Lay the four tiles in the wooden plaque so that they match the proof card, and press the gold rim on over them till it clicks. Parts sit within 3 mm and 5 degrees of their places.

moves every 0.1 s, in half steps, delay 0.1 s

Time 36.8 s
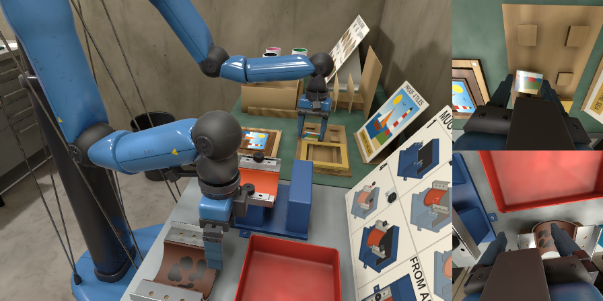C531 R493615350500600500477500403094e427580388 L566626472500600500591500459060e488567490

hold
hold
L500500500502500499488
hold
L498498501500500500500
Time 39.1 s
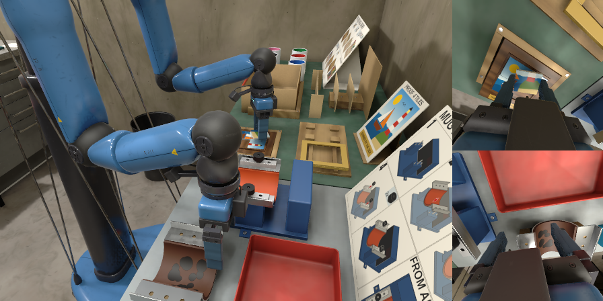C531 R493615350500600500477500403094e427580388 L517621467501600500499500400051e446581497

L432516494501548502500
L459518495499530503500
L480518499498514501500
L493512500
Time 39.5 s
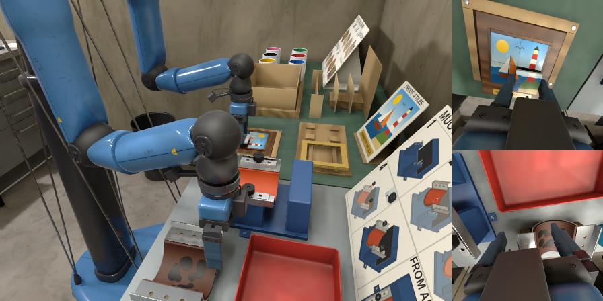C531 R493615350500600500477500403094e427580388 L507624466500600500475500403051e438581501

hold
hold
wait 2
L500502500
L502506499
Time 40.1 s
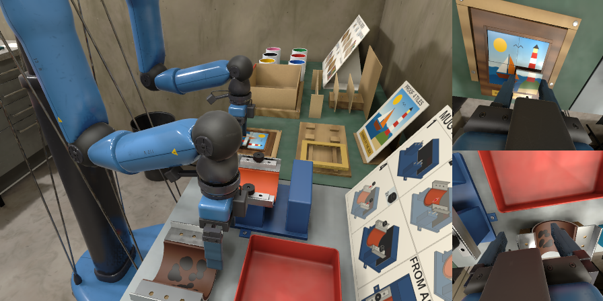C531 R493615350500600500477500403094e427580388 L507625466500600500474500403051e437581502

L500506500
L501504502
L505502504
L510502505
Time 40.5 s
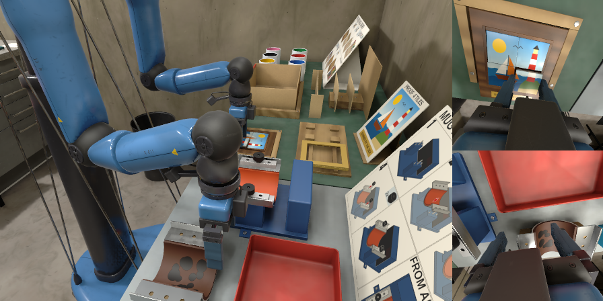C531 R493615350500600500477500403094e427580388 L507626466500600500474500403051e437581502

hold
L501502502
L500500500502500499500
hold
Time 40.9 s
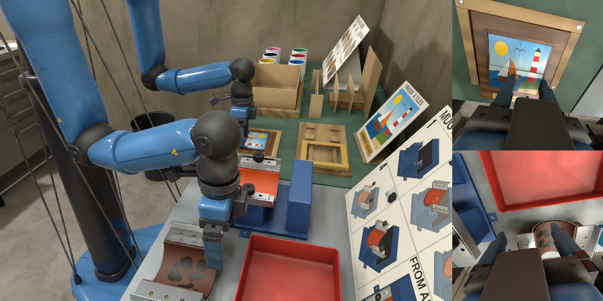C531 R493615350500600500477500403094e427580388 L508627467500600500474500403051e437581501

hold
L500500500500500500510
L500500500500500500509
hold
hold
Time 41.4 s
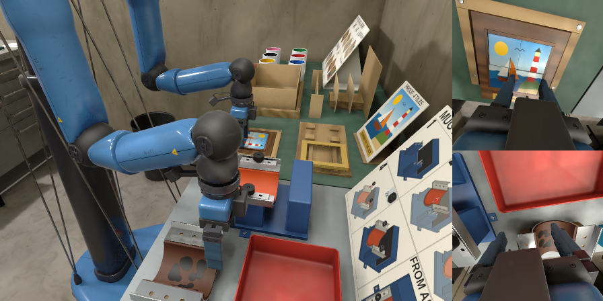C531 R493615350500600500477500403094e427580388 L508627467500600501474500403053e437581501

hold
hold
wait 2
L500492500
L500484500
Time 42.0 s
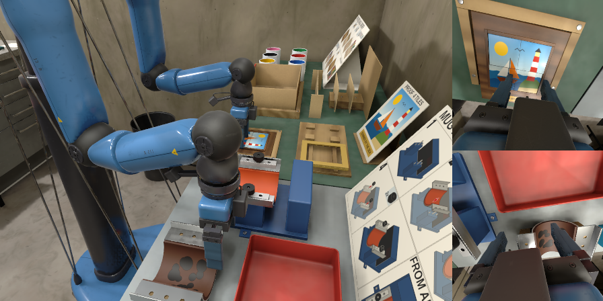C531 R493615350500600500477500403094e427580388 L508626467500600501474500403060e437581501

L504478500
L515474497
L545478492
L578488488
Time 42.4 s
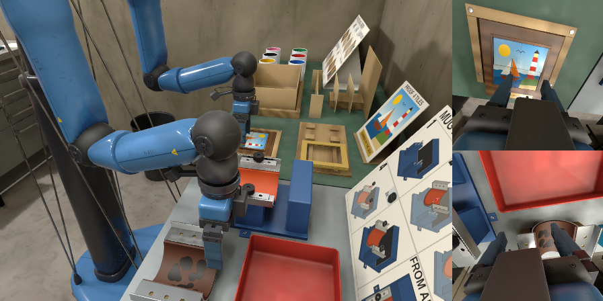C531 R493615350500600500477500403094e427580388 L511621466500600500474500403060e440581500

L605496482
L622500479
L629500479
L629498479499498498500
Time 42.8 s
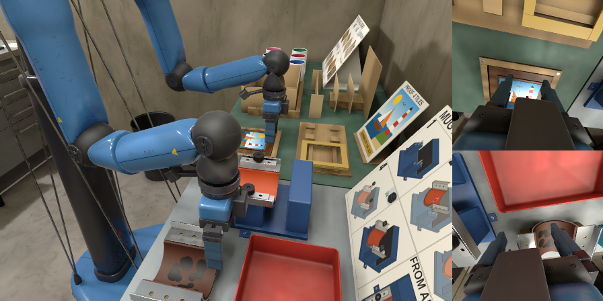C531 R493615350500600500477500403094e427580388 L535621462499600501474500403060e459579492

L626496478
L620498480
L602498482
L581498486
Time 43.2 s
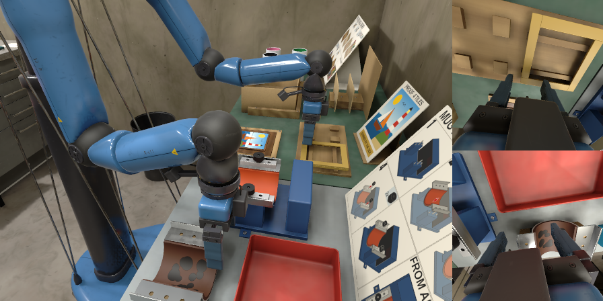C531 R493615350500600500477500403094e427580388 L564621458499600500475500403060e489565483

L551502491501498497500
L527506494
L511506498
hold
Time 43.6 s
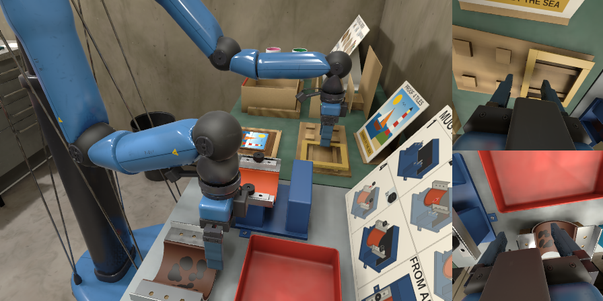C531 R493615350500600500477500403094e427580388 L572622457500600501476501403060e496559481

hold
hold
hold
L497504499498502501470
L496508500
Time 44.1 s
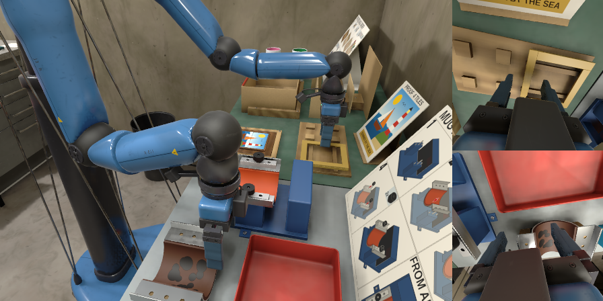C531 R493615350500600500477500403094e427580388 L572622457500600500476500403060e496559482

L497512502
L498514501
L500510500
L500506500
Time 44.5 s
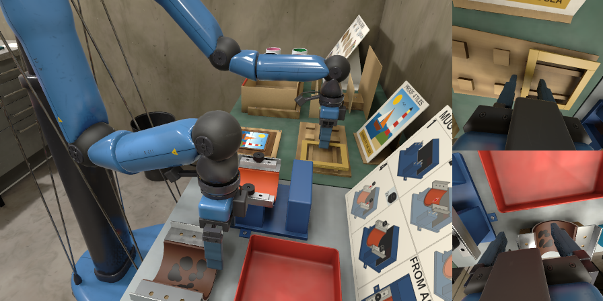C531 R493615350500600500477500403094e427580388 L572625457500600500475500403031e496559482

hold
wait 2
L500498500500502500480
hold
hold
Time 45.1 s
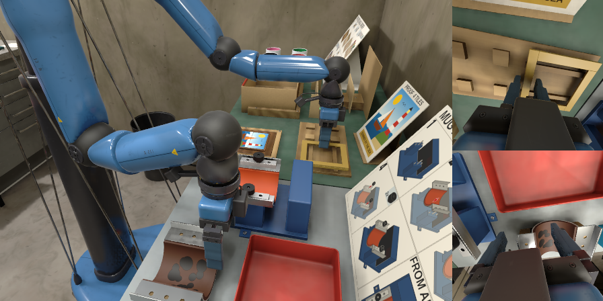C531 R493615350500600500477500403094e427580388 L572625457500600500474500403029e496559482

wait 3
L500500500500500500494
hold
hold
L498494501
L498488501
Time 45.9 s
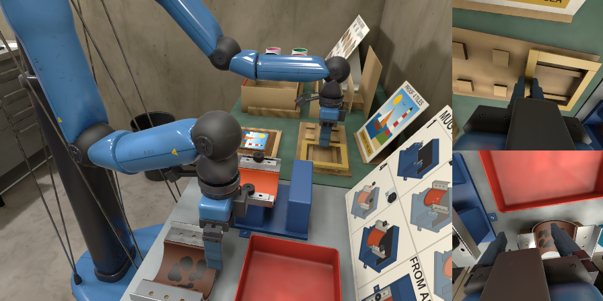C531 R493615350500600500477500403094e427580388 L572625457500600500474500403015e496559482

L495482503
L484478508
L459484521
L434492538
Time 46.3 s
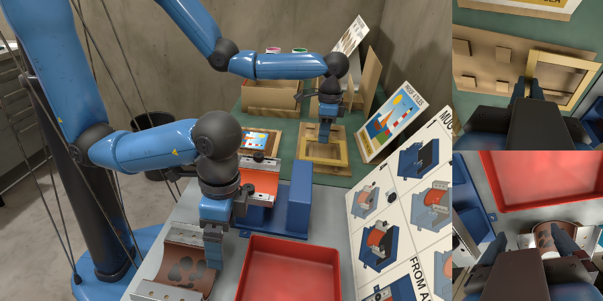C531 R493615350500600500477500403094e427580388 L570622458500600500474500403015e494561483

L411498550
L396500557
L390502561
L390502561
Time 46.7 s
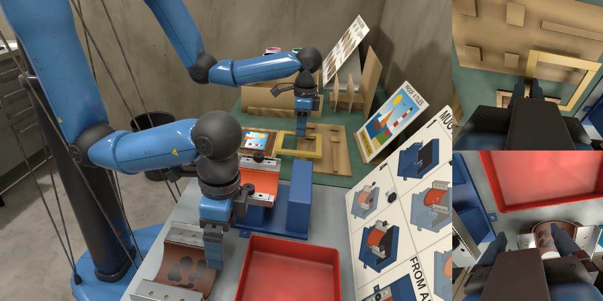C531 R493615350500600500477500403094e427580388 L549620469501600499474500403015e470576492

L393502559
L401502554
L421506544
L441510533
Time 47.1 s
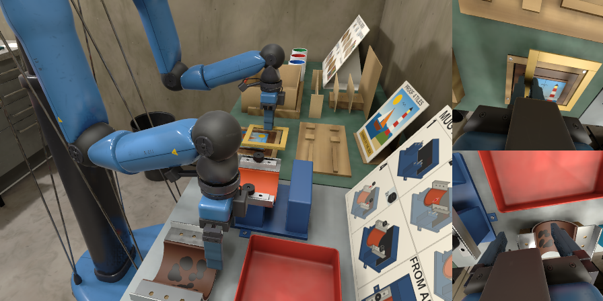C531 R493615350500600500477500403094e427580388 L526621481500600499474500403015e449581498

L464514521
L481514512
L493510504
hold
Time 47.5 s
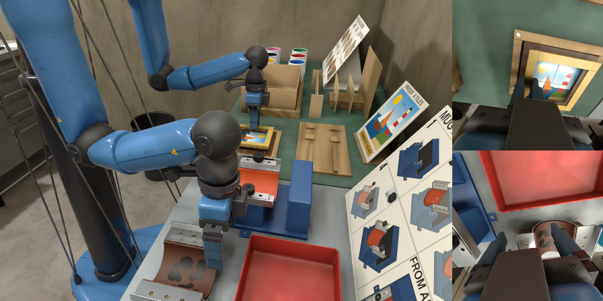C531 R493615350500600500477500403094e427580388 L520623485500600500474500403015e443581499

hold
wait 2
L503502501
L504506502498502504500
L501508502
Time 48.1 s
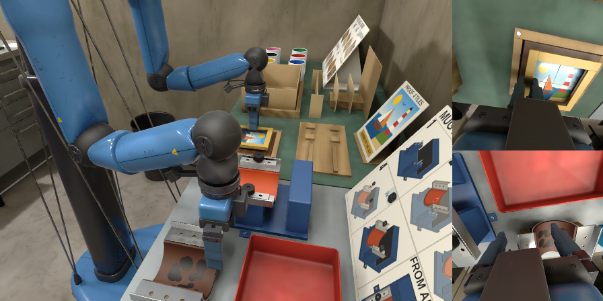C531 R493615350500600500477500403094e427580388 L520624485500600500474500403015e443581499

L500506500
L497504499
L494500499
L493500497
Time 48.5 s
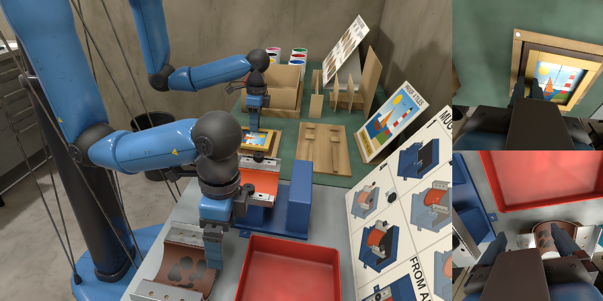C531 R493615350500600500477500403094e427580388 L520625485498600499473498404015e444581499

hold
L497500499502500499500
L497502499
L500502500501500497500
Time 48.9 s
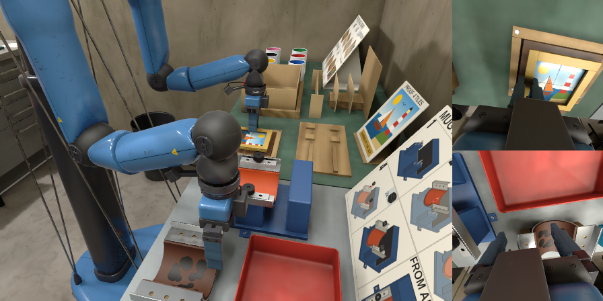C531 R493615350500600500477500403094e427580388 L519626485499600499474499404015e442581499

hold
L500500500
hold
hold
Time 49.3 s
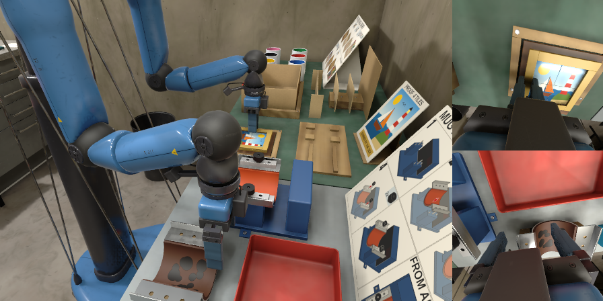C531 R493615350500600500477500403094e427580388 L519626485500600500474500404015e442581500

hold
L500498500502500499511
hold
L500500500
hold
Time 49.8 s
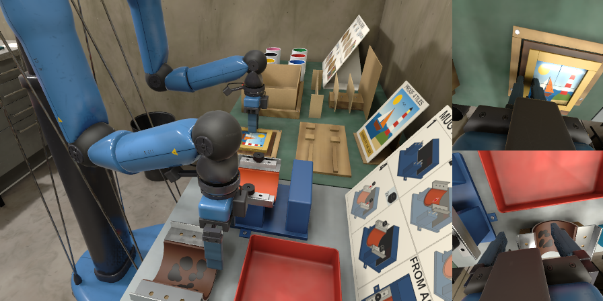C531 R493615350500600500477500403094e427580388 L519626485500600501474501404026e442581500

hold
hold
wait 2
L500492500500500500540
L499486498500500500540
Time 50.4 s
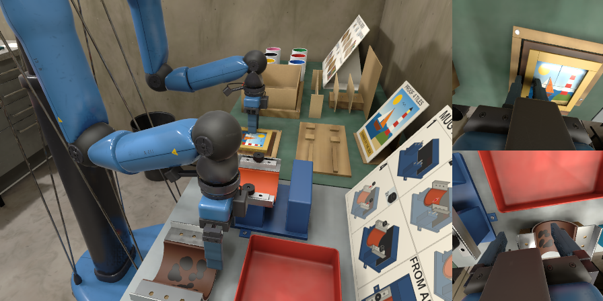C531 R493615350500600500477500403094e427580388 L519626485500600501474501404026e442581500

L496484486500500500540
L492486469500500500540
L487492454500500500540
L482498443500500500540
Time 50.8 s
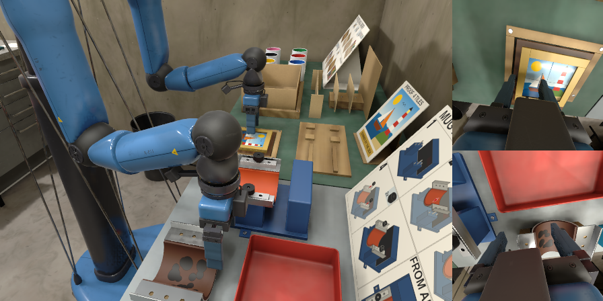C531 R493615350500600500477500403094e427580388 L517623479500600501474501404065e442581499

L485502450498500501529
L491504468
L497502485
L500502496
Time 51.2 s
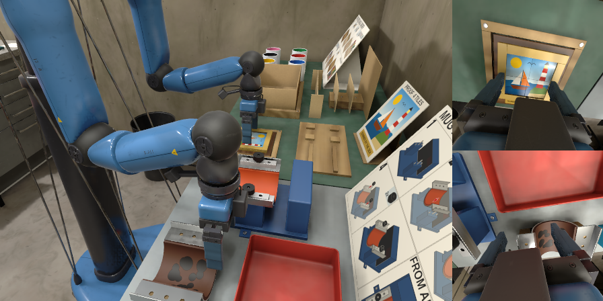C531 R493615350500600500477500403094e427580388 L515623471500600500474500404094e442581499

hold
hold
hold
L498502501
L499506503
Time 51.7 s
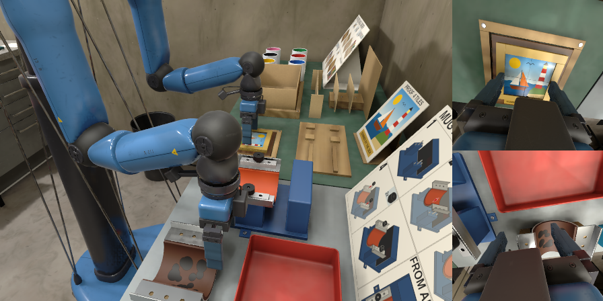C531 R493615350500600500477500403094e427580388 L515624471500600500474500404094e442581499

L501510502
L500510500
L500508500
L498510501
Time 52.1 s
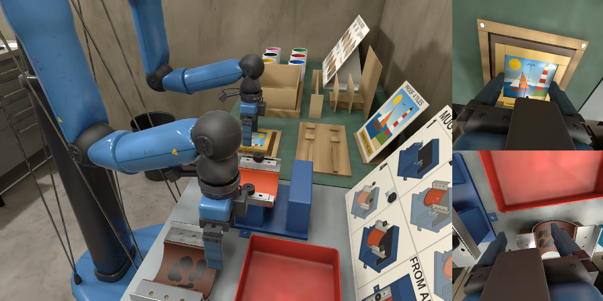C531 R493615350500600500477500403094e427580388 L515625471500600500474500404094e442581499

L498514501500500500500
L498516501
L498520501
L498522501
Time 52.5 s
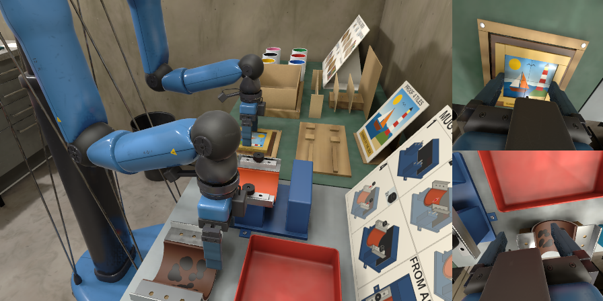C531 R493615350500600500477500403094e427580388 L515625471501600500474500404094e442581499

hold
hold
L500510500
L500496500500500500500
L502462499498500489500
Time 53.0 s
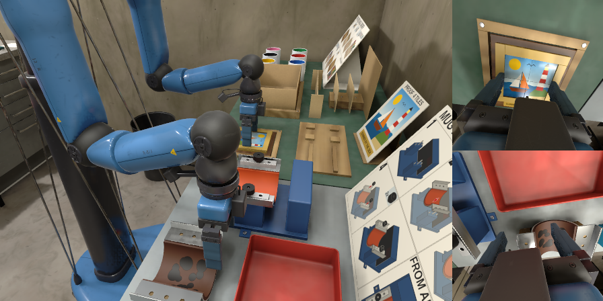C531 R493615350500600500477500403094e427580388 L515626471500600500474500404094e442581499

L502424499494500480500
L494414502494500475500
L488420503494500475500
L485444503495500482500
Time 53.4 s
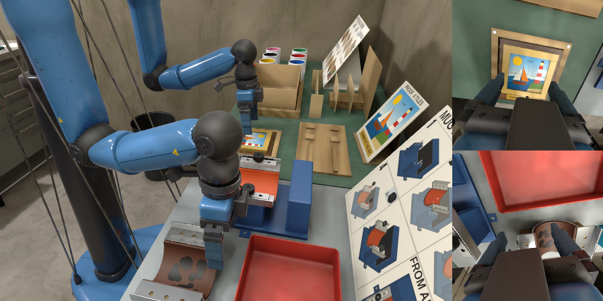C531 R493615350500600500477500403094e427580388 L515613471513599497474501403094e438581501

L485468503498500489500
L491486504
L495496503
hold
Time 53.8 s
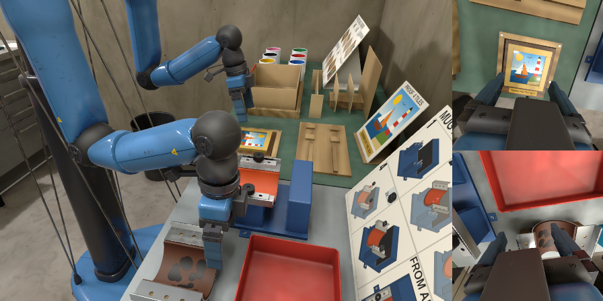C531 R493615350500600500477500403094e427580388 L512604472522597495474501403094e433581503

L497500499
hold
hold
hold
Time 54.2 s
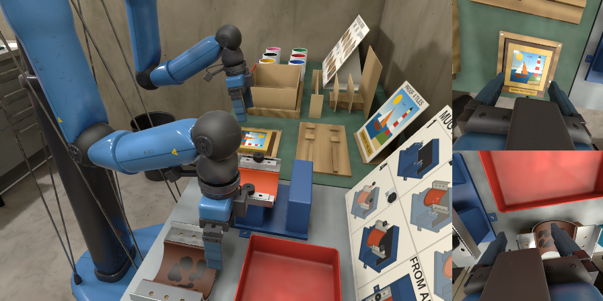C531 R493615350500600500477500403094e427580388 L512604472522597495474501403094e433581503

hold
hold
hold
hold
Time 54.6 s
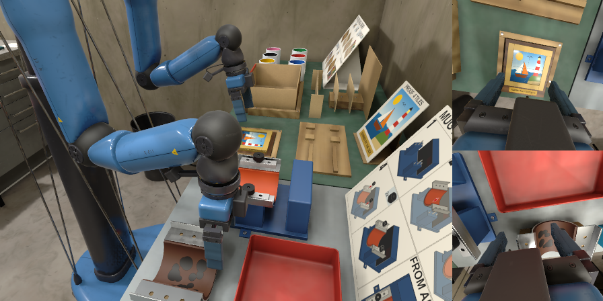C531 R493615350500600500477500403094e427580388 L512604472522597495474501403094e433581503

hold
hold
hold
hold
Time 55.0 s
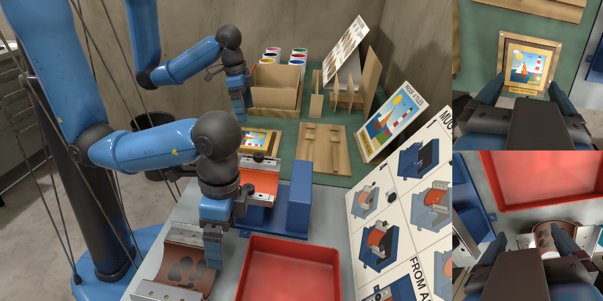C531 R493615350500600500477500403094e427580388 L512604472522597495474501403094e433581503

done
